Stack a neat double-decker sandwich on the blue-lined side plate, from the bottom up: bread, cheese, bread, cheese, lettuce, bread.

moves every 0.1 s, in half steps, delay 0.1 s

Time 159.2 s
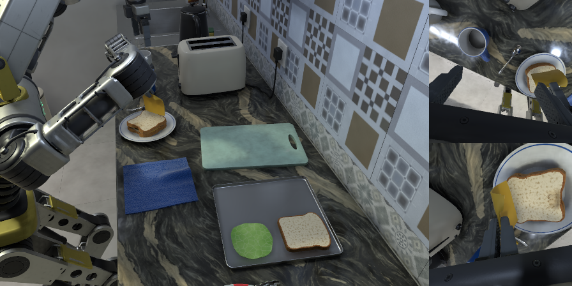C537 R444647512526591533445542428004e454586426 L435616553500600500548500412110e365579548

hold
R500500500
hold
hold
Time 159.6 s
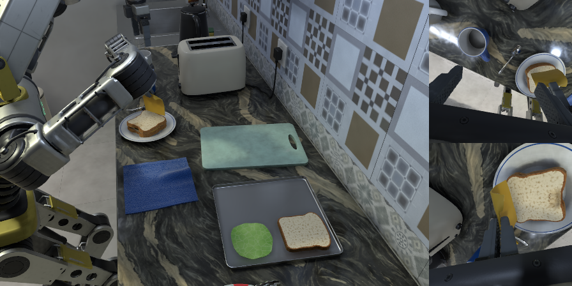C537 R444647511525591534445542428004e454586426 L435616553500600500548500412110e365579548

hold
hold
hold
hold
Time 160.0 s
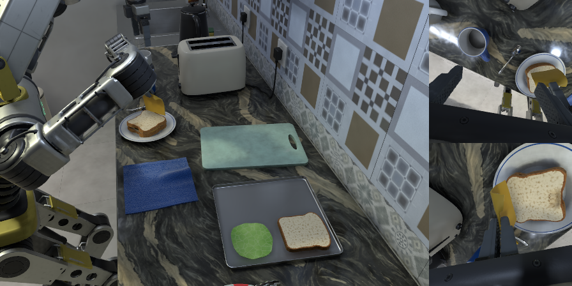C537 R444647511525591533445542428004e454586426 L435616553500600500548500412110e365579548

hold
hold
R496518494504500495500
R492536488510500493500
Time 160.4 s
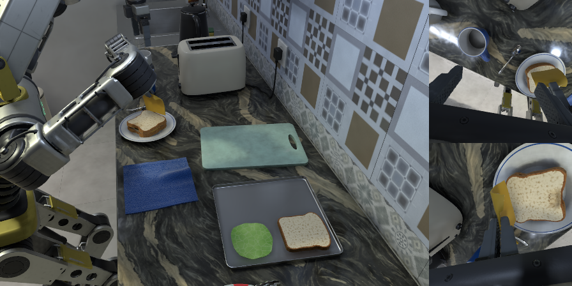C537 R444647511526590534445543428004e455586426 L435616553500600500548500412110e365579548

R487544481
R484546477
R480546476497498503500
R477544472491498505500
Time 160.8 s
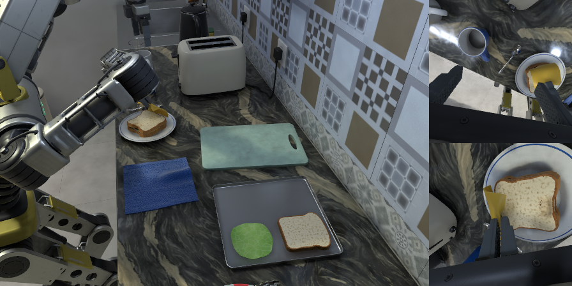C537 R442656508528588537446547430004e456588425 L435616553500600500548500412110e365579548

R476540470488500508500
R476534470488500508500
R481526474490500508500
R485518480492500507500
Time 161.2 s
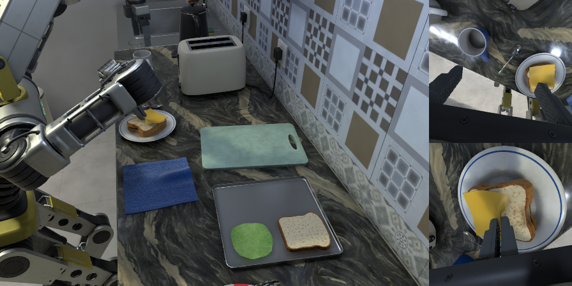C537 R437665501524592531444539427004e457591425 L435616553500600500548500412110e365579548

R492508488
R497500497497500501511
R498494499
R498492499500500500500
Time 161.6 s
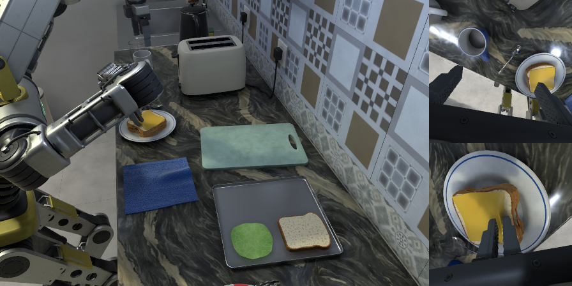C537 R434667499520594527443534425015e458592425 L435616553500600500548500412110e365579548

hold
R501498498
hold
R500500500
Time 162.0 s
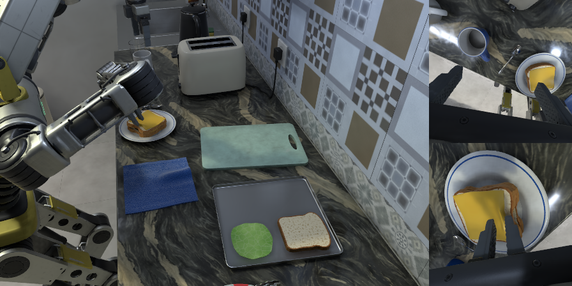C537 R434666498520594527443534425015e458591424 L435616553500600500548500412110e365579548

R500494500500502500509
R496468494499506502500
R498440481498510504500
R514440456498514505500e503464451
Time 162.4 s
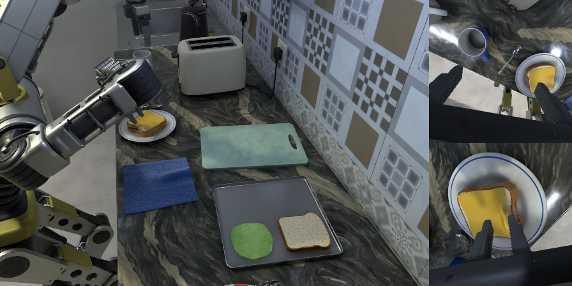C537 R434659496520594526439533428024e457588422 L435616553500600500548500412110e365579548

R532454433495516506500
R551478422495518506500
R560498417496516505500
R562508416496516505500
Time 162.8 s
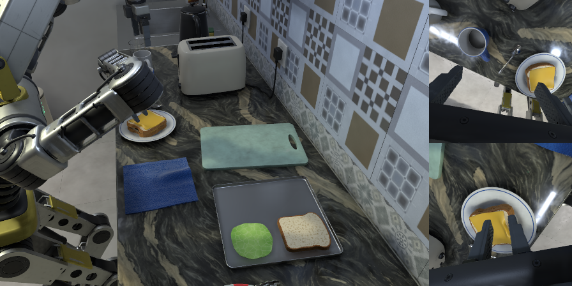C537 R442653483519596521430528434024e460585409 L435616553500600500548500412110e365579548

R562508416498516505500
R561506414497514507500
R563506414495514506500e503518407
R562506416496516505500e494518412
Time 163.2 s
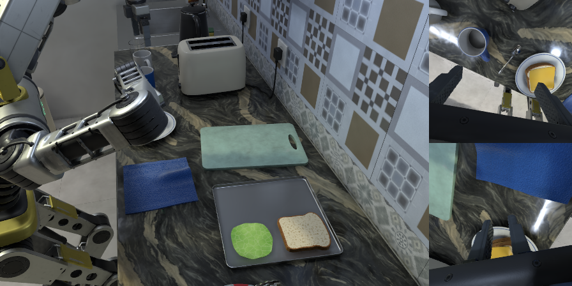C537 R458655461516597517421523443024e465590383 L435616553500600500548500412110e365579548

R560506415496516505500e491524413
R560506415496516505500e487528417
R562506416496516505500e483528422
R562506416496514505500e479530429
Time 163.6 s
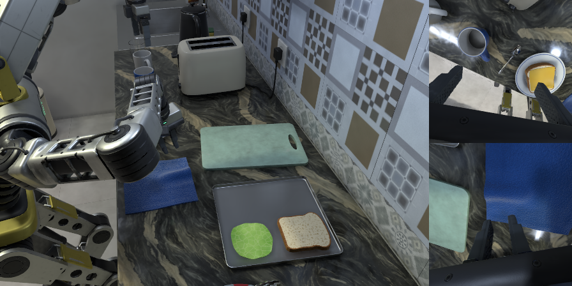C537 R469656445515598513415519451024e463594368 L435616553500600500548500412110e365579548

R562506416496514505500e477530435
R562506416496516505500e476530441
R562506416496516505500e477528450
R562506416496516505500e478526457
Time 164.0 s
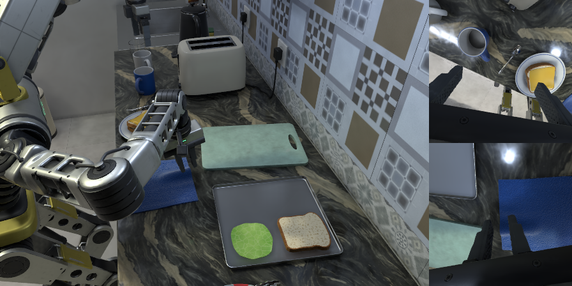C537 R483657426512599509409514461024e458601353 L435616553500600500548500412110e365579548

R562506416496516505500e479522464
R560506415496514505500
R560508415496514505500
R560514417496516505500
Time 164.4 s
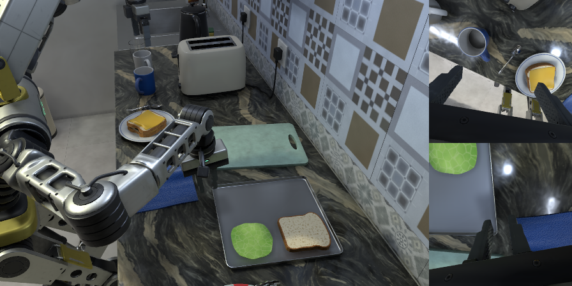C537 R496659407509599505405510471024e453606345 L435616553500600500548500412110e365579548

R558522421496516505500
R552532429496514505500
R543538440496512505500
R531536457497510503500
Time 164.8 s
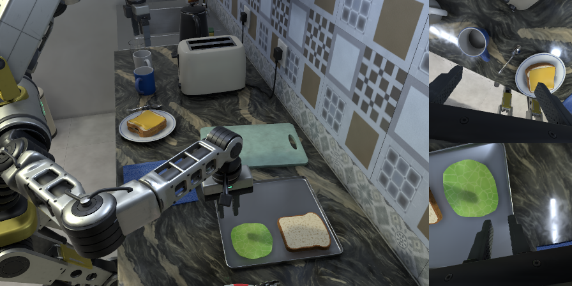C537 R509665389504600501402504483024e452611342 L435616553500600500548500412110e365579548

R522530471499508502500
R512518483
R502506495498502499500
hold
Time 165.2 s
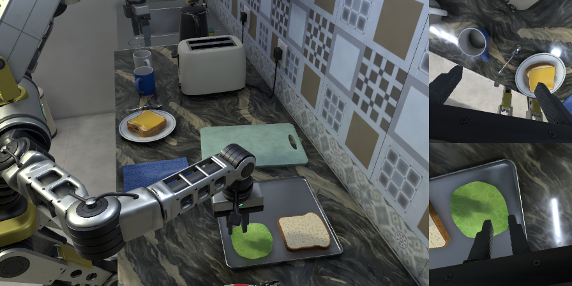C537 R512670385503600500401503487024e452612342 L435616553500600500548500412110e365579548

hold
R498518495500502500500
R494534489e494504493
R494536489
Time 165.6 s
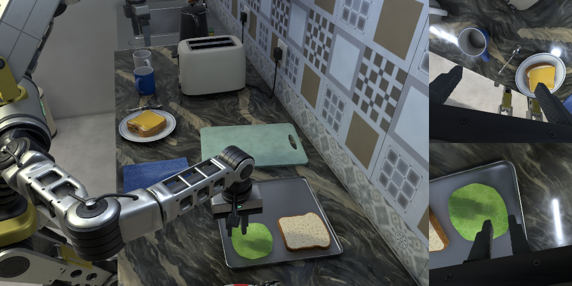C537 R511674384503600500401503488024e451613342 L435616553500600500548500412110e365579548

R498526495
R499518497500502500500
R500508500
hold
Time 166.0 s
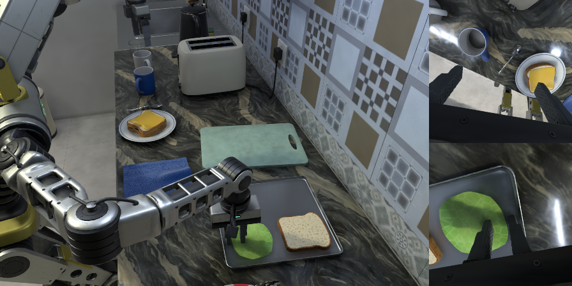C537 R511677383504600500401504488024e451613341 L435616553500600500548500412110e365579548

R500502500
R500502500500500500482
hold
hold
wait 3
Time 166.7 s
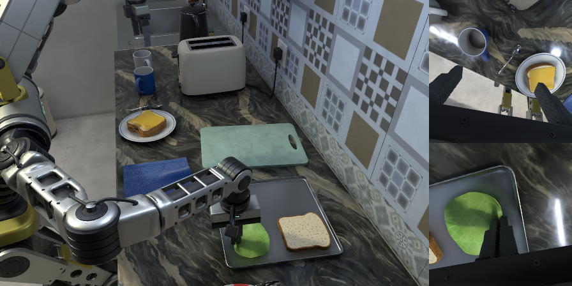C537 R511677383504600500401504488003e451613341 L435616553500600500548500412110e365579548

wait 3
R509474500502500496497
R515442500502500490500
R517414501503500484500
R514402504503498479504
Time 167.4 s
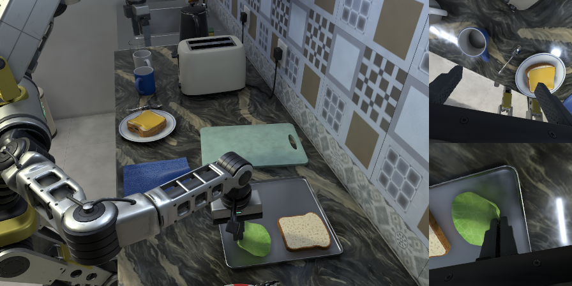C537 R513671383507600501401508489003e450613341 L435616553500600500548500412110e365579548

R505400518502498477500
R493410534502496477500
R475440559503490484500e497482501
R457470579503484493500e505480509
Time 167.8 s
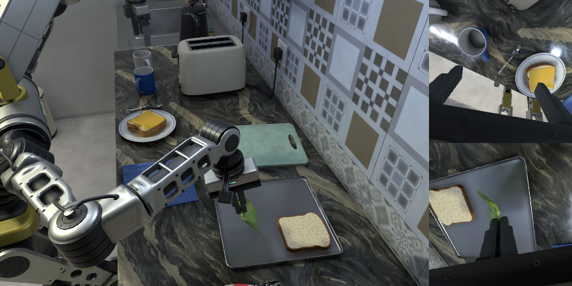C537 R514650387524597503404524487003e448611338 L435616553500600500548500412110e365579548

R450490590502482496500e512480517
R449498593503482499500
R447498592503482499500
R447498592503482497500
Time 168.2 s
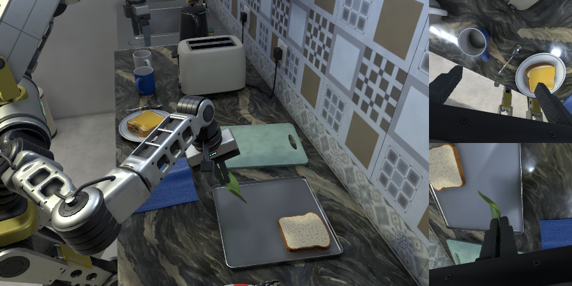C537 R504646406527596508407529475003e450606342 L435616553500600500548500412110e365579548

R447500592503482497500
R447500592503484497500e523466546
R448498591502484496500
R448496591502482496500
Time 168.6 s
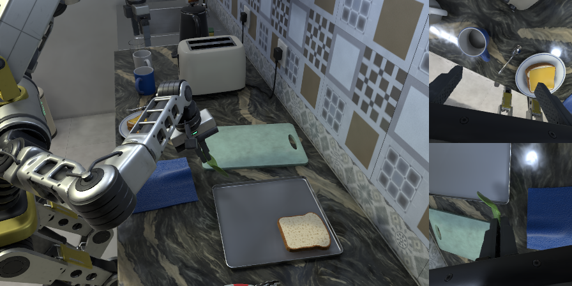C537 R492646426528595514412531464003e455600350 L435616553500600500548500412110e365579548

R447498592503482497500
R449500593503482497500e521468569
R448500591503482499500e517468574
R448498591503482497500
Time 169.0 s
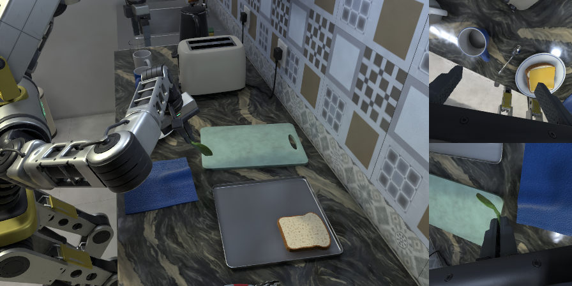C537 R479646449529594519419534452003e462591369 L435616553500600500548500412110e365579548

R447498592503482497500
R449498593502484496500
R449498593502484496500
R448498591503482497500e496482586
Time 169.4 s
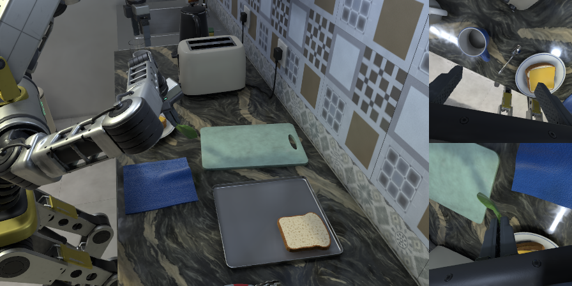C537 R469645467528593523426536444003e464588383 L435616553500600500548500412110e365579548

R448498591503482497500e490482585
R448498591503482497500
R447498592502482496500
R448496591503484497500
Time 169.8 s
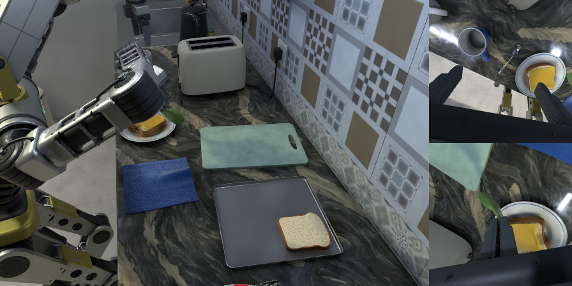C537 R456645490526592529436539434003e461585408 L435616553500600500548500412110e365579548

R452498581503484497500
R459498571503486497500
R467498558502490496500
R474500543501492498500
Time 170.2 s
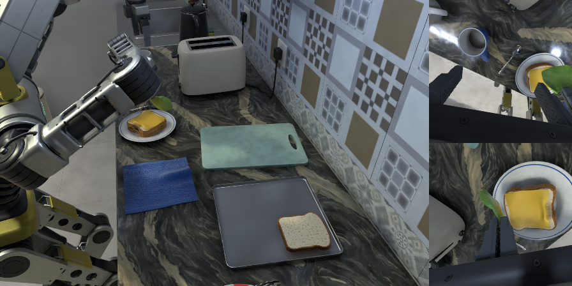C537 R446644507525591533444541428003e456586423 L435616553500600500548500412110e365579548

R487500523503494499500
R497500507
R500500500500500500500
hold
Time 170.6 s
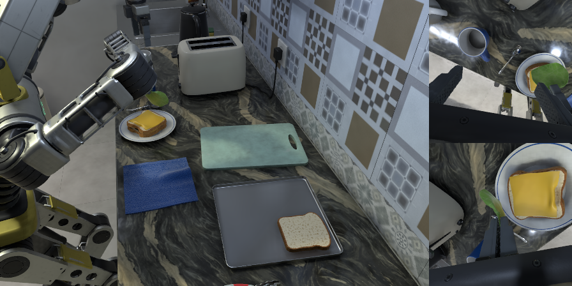C537 R444644512525590535447543427003e455586425 L435616553500600500548500412110e365579548

hold
R500520496503500497500
R497542492507500494500e505502494
R491550485507500494500
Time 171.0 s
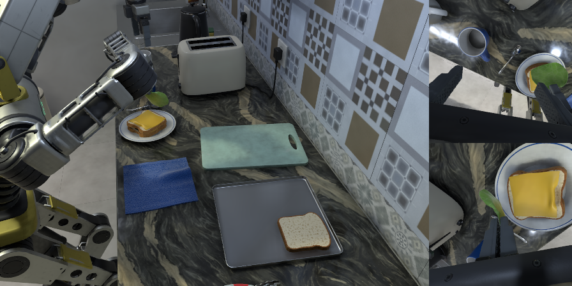C537 R443647511526590536447544427003e455587425 L435616553500600500548500412110e365579548

R485550480
R479548473498500504500
R477546468493500506500
R476542465490500508500
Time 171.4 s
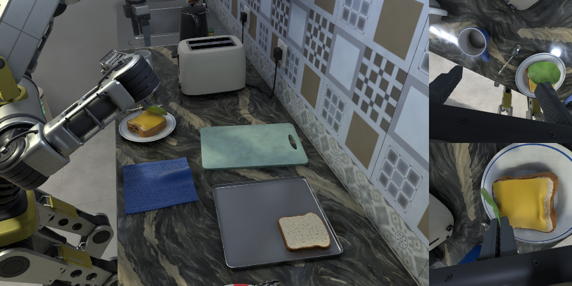C537 R440658506526589537448545428003e457589424 L435616553500600500548500412110e365579548

R475536464487500509500
R478528470488500508500
R486520478490500507500
R492510488
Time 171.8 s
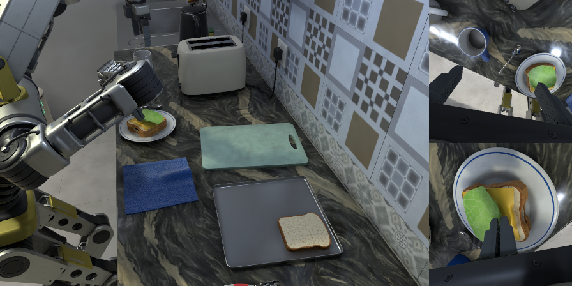C537 R435665499521593529445536424003e458591424 L435616553500600500548500412110e365579548

R497502497497500501512
R498494499
R498490499
hold
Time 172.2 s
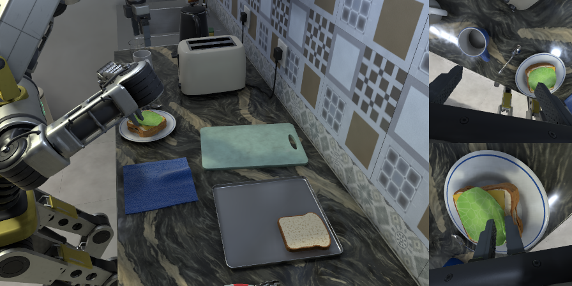C537 R434666498520594527445534424015e458591424 L435616553500600500548500412110e365579548

hold
R500500500
hold
R499494497500500500512
R497466492500504500500
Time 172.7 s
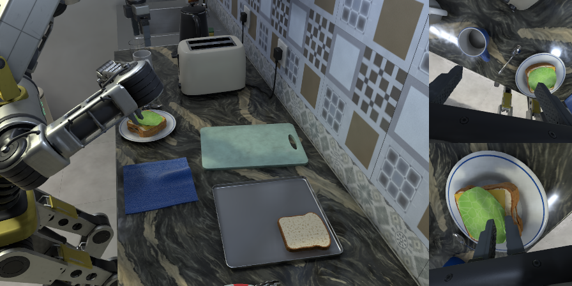C537 R434665498520594527445534424015e458591424 L435616553500600500548500412110e365579548

R499438482499510502500
R521438459499516502500
R548456438498518504500e514476425
R567480429498516504500
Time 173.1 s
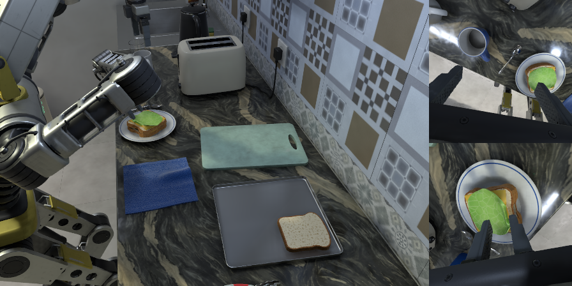C537 R436655493521594526439533428027e458586418 L435616553500600500548500412110e365579548

R577498427498516504500
R580506425497516503500
R579506424497514503500
R578506426497514501500e508514414
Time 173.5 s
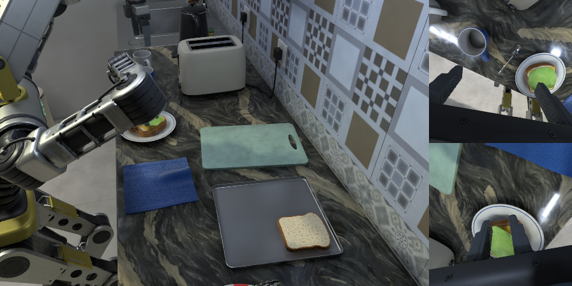C537 R452652477521595522430531436027e463587398 L435616553500600500548500412110e365579548

R578506426499516502500
R578506426498516504500
R578506426497514503500
R580506426497514501500
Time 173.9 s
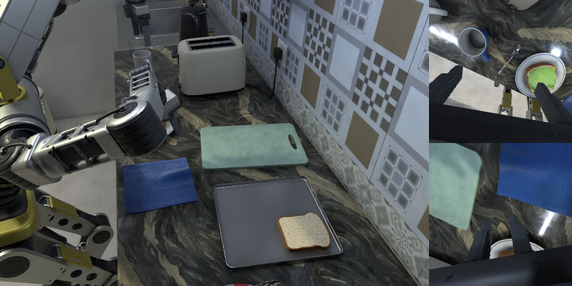C537 R469654461521596519422528444027e465592379 L435616553500600500548500412110e365579548

R580506426497516501500e489522438
R578506426499516502500e484516442
R578504426499516502500e486520450
R580504426497516503500e489522457
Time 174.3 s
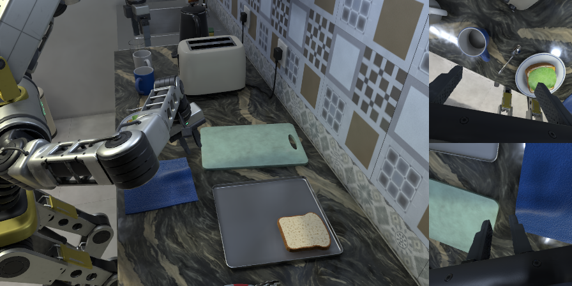C537 R488655442522596515415526454027e461598362 L435616553500600500548500412110e365579548

R580506426497514503500e491522467
R578506426497514501500e491520472
R579506424497516501500e491514476
R578506426499516502500
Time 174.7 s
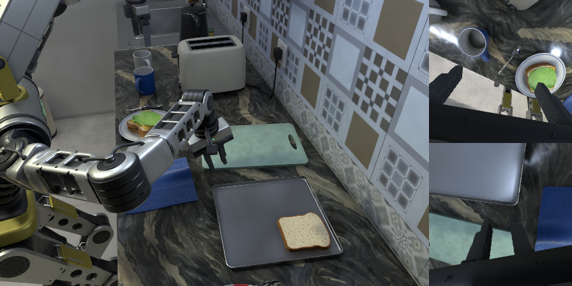C537 R503656428521597511411524462027e460602357 L435616553500600500548500412110e365579548

R578504426499514502500
R578504426497514501500
R577506427497516501500
R577512427497516503500
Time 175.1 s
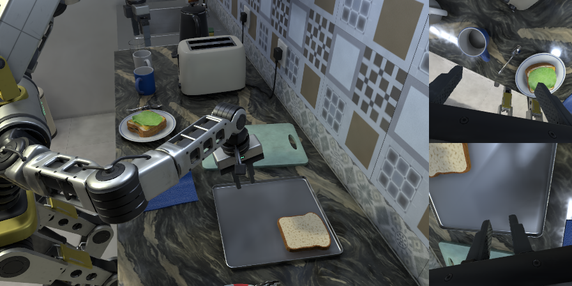C537 R521657411520598508406522472027e459604354 L435616553500600500548500412110e365579548

R575520431498514504500
R566530438499514502500
R554538448498514499500
R542538462498510499500
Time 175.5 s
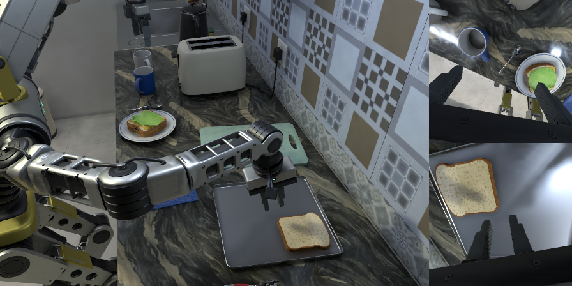C537 R538663394518598504403519484027e463608360 L435616553500600500548500412110e365579548

R531532475498506499500
R517518488498504499500
R505506498
hold
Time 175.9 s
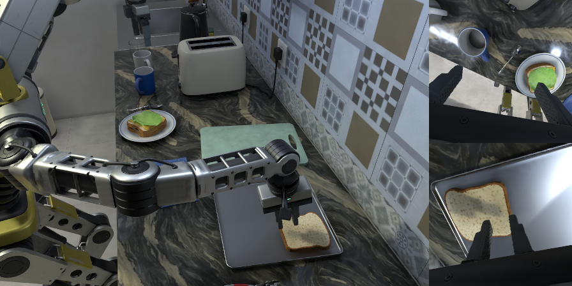C537 R543669389518598502402518488027e465611363 L435616553500600500548500412110e365579548

hold
R496518494500498500500e498500495
R492534488500496500500
R495536491
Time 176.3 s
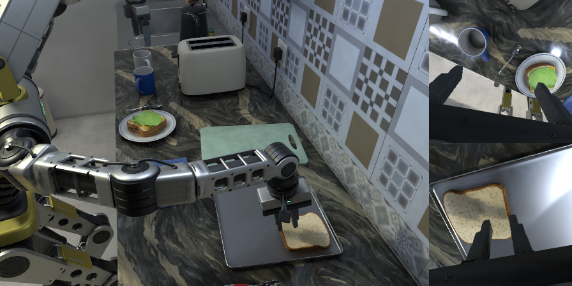C537 R543671388518598502403519487027e465611363 L435616553500600500548500412110e365579548

R497528497
R499516502
R500508500
hold
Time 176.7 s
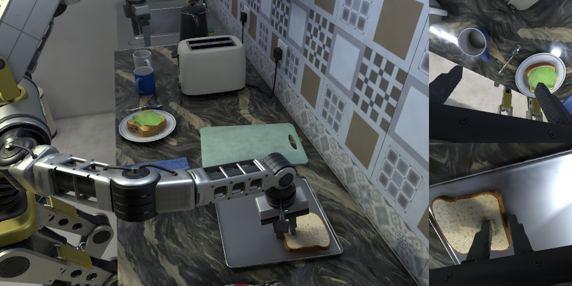C537 R542676387519598503403519486027e465613361 L435616553500600500548500412110e365579548

hold
R500502500500500500480
hold
hold
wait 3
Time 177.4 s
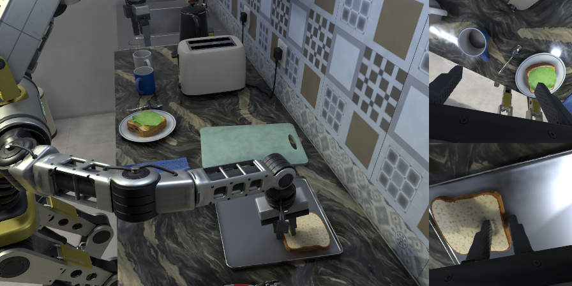C537 R542676387519598503403519486014e465613361 L435616553500600500548500412110e365579548

hold
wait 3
R506472501
R514438502502500496500
R515410505501500494500
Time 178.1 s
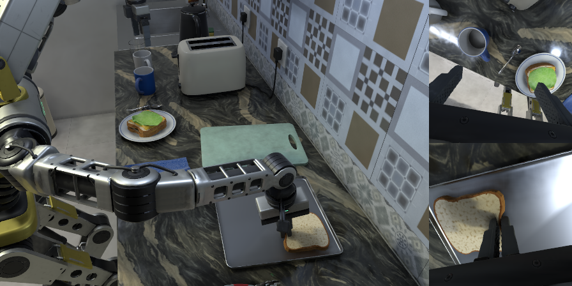C537 R543674387519598503403519486005e465612362 L435616553500600500548500412110e365579548

R512398503501500494500
R503396512501500494500
R491406524501498494500
R467432549500492496500e485466489
